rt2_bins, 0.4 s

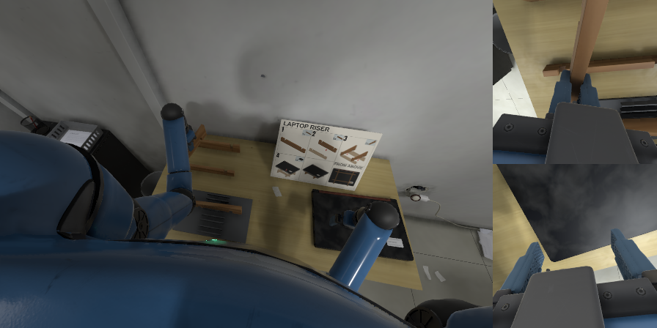R 352 -301 881, 10 -4 -99, 0 -100 4, 94. L 503 424 905, 6 3 -100, -18 -98 -4, 14. Base. Camera 95 20 1603, 49 15 -86, 29 -96 0

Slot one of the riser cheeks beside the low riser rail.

0 128 128 128 128 128 128 0 151 156 115 121 137 177 254 128 128 128
